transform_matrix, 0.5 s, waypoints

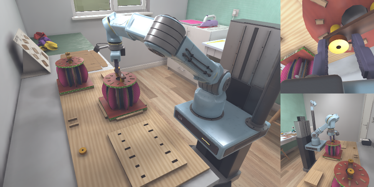R 430 -271 212, 0 0 -100, 37 93 0, 35. Base. Camera 677 475 540, -38 -76 -53, -89 45 0
matrix: -0.927 0.374 0.002 0.430 0.374 0.927 0.002 -0.271 -0.001 0.002 -1.000 0.212; gripper: 0.035
base: 0.000 0.000 0.000

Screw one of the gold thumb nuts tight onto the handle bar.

matrix: -0.719 -0.695 0.000 0.448 -0.695 0.719 0.003 -0.268 -0.002 0.002 -1.000 0.212
